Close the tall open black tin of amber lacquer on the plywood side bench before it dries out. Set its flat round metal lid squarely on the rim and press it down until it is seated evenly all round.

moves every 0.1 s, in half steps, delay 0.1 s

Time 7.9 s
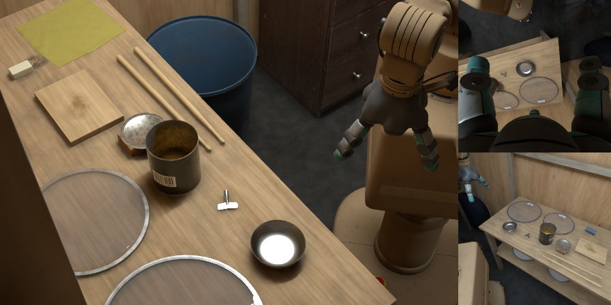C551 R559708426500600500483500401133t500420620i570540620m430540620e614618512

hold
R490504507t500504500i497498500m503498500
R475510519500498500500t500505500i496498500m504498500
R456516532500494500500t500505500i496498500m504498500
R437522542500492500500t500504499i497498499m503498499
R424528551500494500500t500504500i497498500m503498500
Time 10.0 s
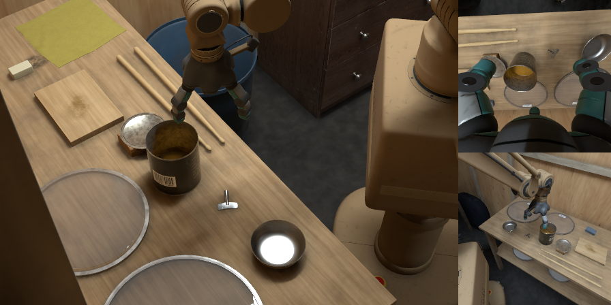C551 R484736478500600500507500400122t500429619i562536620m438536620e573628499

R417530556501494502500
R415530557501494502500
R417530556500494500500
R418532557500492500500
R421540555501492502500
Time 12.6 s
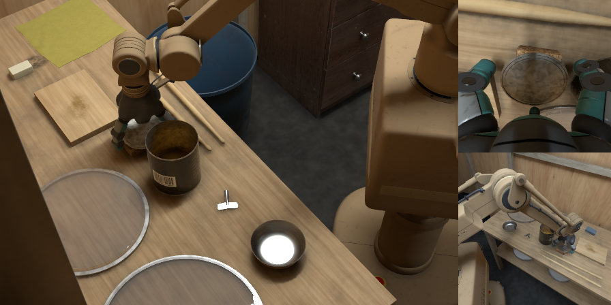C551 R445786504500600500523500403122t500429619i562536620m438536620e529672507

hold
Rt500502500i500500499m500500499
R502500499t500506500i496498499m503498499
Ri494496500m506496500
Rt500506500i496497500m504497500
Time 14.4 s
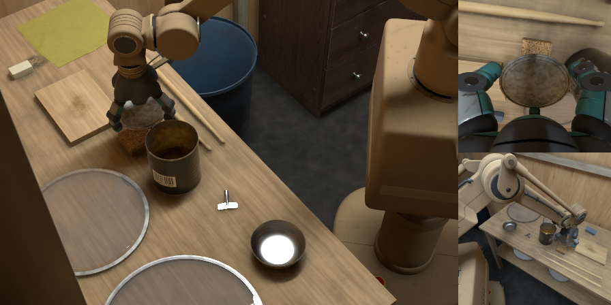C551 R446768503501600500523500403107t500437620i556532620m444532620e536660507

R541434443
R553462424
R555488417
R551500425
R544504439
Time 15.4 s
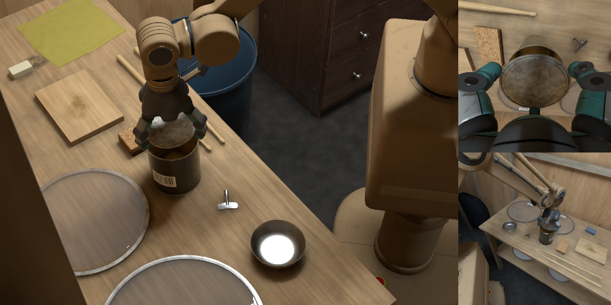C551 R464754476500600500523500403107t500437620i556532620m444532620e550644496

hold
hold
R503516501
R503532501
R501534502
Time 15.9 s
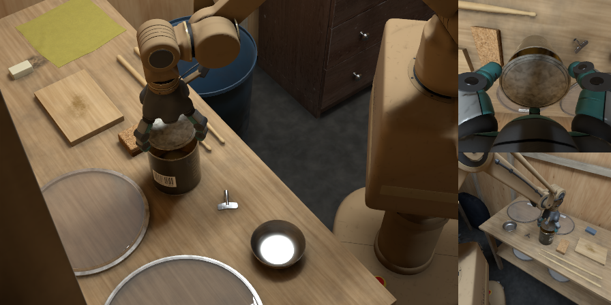C551 R465756477500600500523500403107t500437620i556532620m444532620e550645496

R500528500
R500520500
R500514500t500502500i497498501m503498501
Rt500501500i499499500m501499500
Rt500499500i500500499m499500500
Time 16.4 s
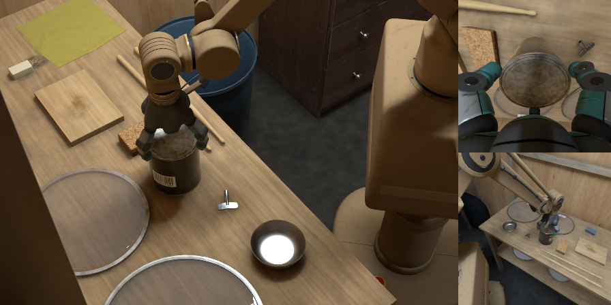C551 R464763477501600500523500403107t500437620i556532620m444532620e546648495

Ri501500500
Rt500499500m499500500
Rt500498500i501501500m499501500
Rt500497500i502501500m497502500
Rm498501500
Rt500498500
Rt500498500
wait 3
R502482499
R502468499t500501500i498499500m501499500
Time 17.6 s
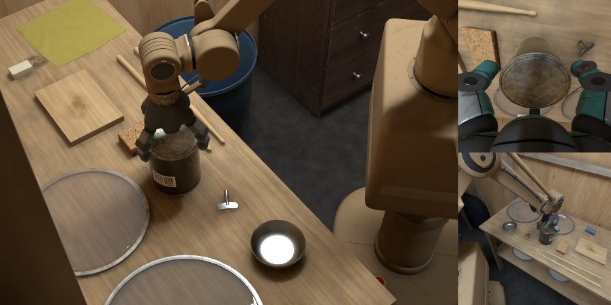C551 R464763477501600500523500403115t500432620i559534620m441534620e546648495

R502476499t500504500i495497500m504498500
Rt500508500i492496500m507496500
Rt500510500i491495500m509495500
Rt500511500i490494500m510494500
Rt500510500i495497500m509495500
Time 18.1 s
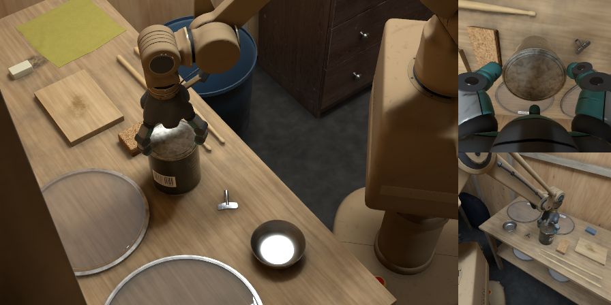C551 R464758476501600500523500403101t500439620i552530619m447531620e548646495

Rt500504500i496497500m504498500
Rt500500499i499499500m501500500
Rt500505499i492495499m507496499
Rt500502500i499499500m501499500
Rt500503500i496498500m504498500
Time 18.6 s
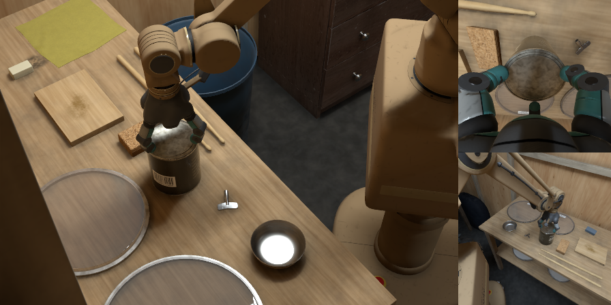C551 R465758476501600500523500403081t500448619i544525619m456525619e548646495

Rt500499500i501501500m499501500
R500500500
R500504500
R500510500
R500514500
R500516500t500501500
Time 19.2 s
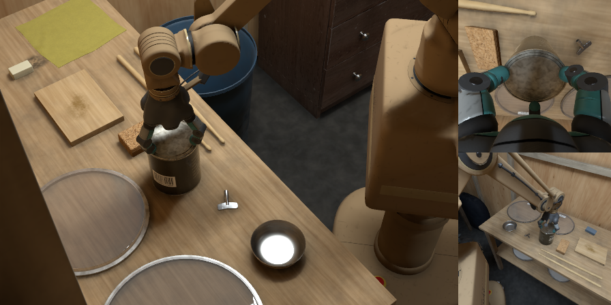C551 R464759476500600500523500403082t500448619i544525619m456526619e548647495

R500520500500500500500
R500524500i501500501m500500501
R500524500
Rt500501501
Ri501500502m500500502
hold
R498522501
R498506501
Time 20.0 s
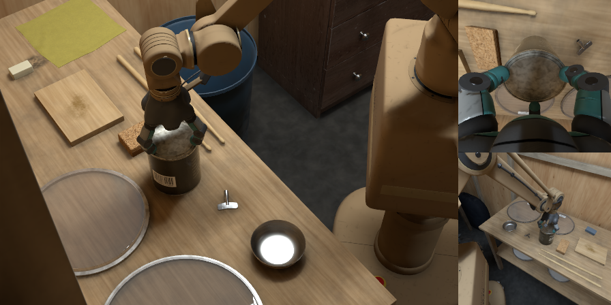C551 R465760476500600500523500403082t500448619i544526619m455526619e547647495

R500484500t500499500i503502502m498501501
R503456501t500495500i507504501m494503501
R507430503t500491500i508504500m492505500
R514418503t500489500i509505499m491505499
R519414504t500490500i508504499m492505499
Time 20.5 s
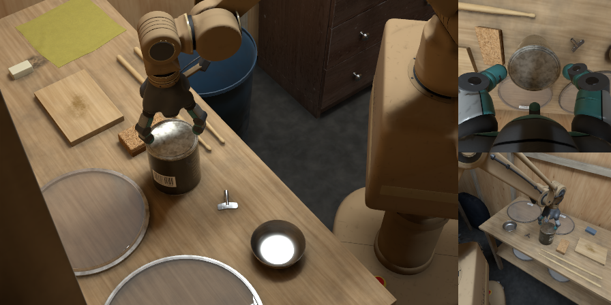C551 R465749477500600500523500403095t500442620i550529621m450529621e552642496

R525420505
R525438505
R514466503
R506488501
hold
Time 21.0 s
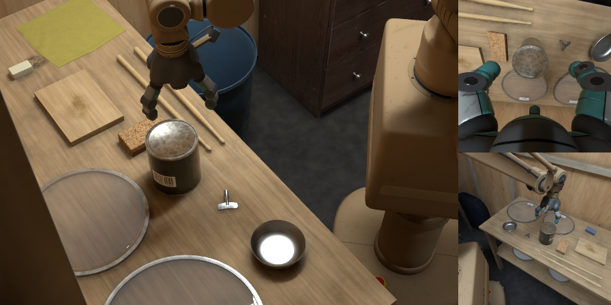C551 R470733477500600500523500403110t500434620i556533620m444532620e563633499

hold
R500500500
hold
hold
hold
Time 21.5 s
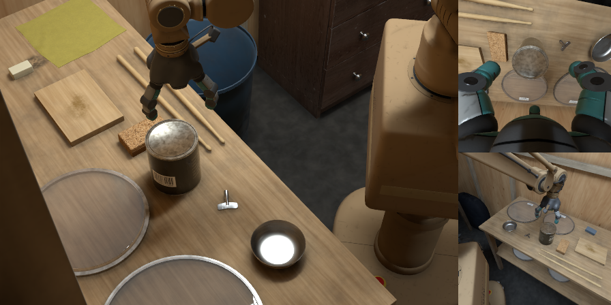C551 R470733477500600500523500403110t500434620i557533620m444533620e564633499

hold
hold
hold
hold
hold
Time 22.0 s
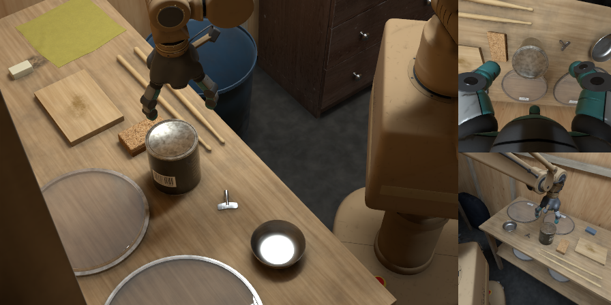C551 R470733477500600500523500403110t500434620i557533620m444533620e564633499

done
